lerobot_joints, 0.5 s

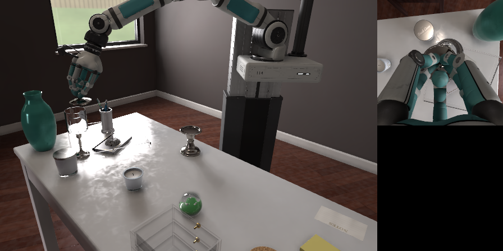R joints 75 55 62 17 41 109, 318 -750 275, 30 -33 -90, -91 19 -37, 17, tips 0 -14 147, 11 -3 147, 8 12 151, 12 -17 94, -13 -5 151. Torso joints 766. Camera 1252 -365 564, -91 2 -41, 1 100 3
{"j1.pos": 74.6, "j2.pos": 54.6, "j3.pos": 61.8, "j4.pos": 17.4, "j5.pos": 41.0, "j6.pos": 109.0, "grip.pos": 11, "thumb_x.pos": 0.0, "thumb_y.pos": -13.9, "thumb_z.pos": 146.6, "index_x.pos": 10.7, "index_y.pos": -3.5, "index_z.pos": 147.0, "middle_x.pos": 8.0, "middle_y.pos": 12.2, "middle_z.pos": 150.8, "ring_x.pos": 12.0, "ring_y.pos": -16.8, "ring_z.pos": 93.7, "little_x.pos": -13.3, "little_y.pos": -5.0, "little_z.pos": 150.6, "t1.pos": 766.0}

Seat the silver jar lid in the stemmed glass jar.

{"j1.pos": 75.7, "j2.pos": 62.6, "j3.pos": 49.7, "j4.pos": 16.2, "j5.pos": 46.4, "j6.pos": 109.8, "grip.pos": 1, "thumb_x.pos": 0.0, "thumb_y.pos": -14.1, "thumb_z.pos": 146.3, "index_x.pos": 8.3, "index_y.pos": -3.0, "index_z.pos": 145.9, "middle_x.pos": 1.2, "middle_y.pos": 5.5, "middle_z.pos": 146.6, "ring_x.pos": 12.1, "ring_y.pos": -16.8, "ring_z.pos": 93.4, "little_x.pos": -4.5, "little_y.pos": -0.1, "little_z.pos": 146.2, "t1.pos": 766.0}
